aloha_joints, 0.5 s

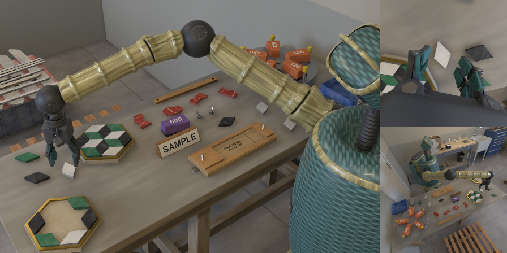R joints 118 15 50 67 -51 -75 -63, 926 -79 66, 0 0 -100, 99 15 0, 65. Torso joints 485. Base. Camera 341 913 1039, 13 -78 -62, -99 -17 0
[2.059, 0.268, 0.864, 1.163, -0.888, -1.310, -1.098, 0.58, 0.485, 0.000, 0.000, 0.000]

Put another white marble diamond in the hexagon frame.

[2.046, 0.275, 0.854, 1.184, -0.899, -1.280, -1.119, 0.48, 0.485, 0.000, 0.000, 0.000]
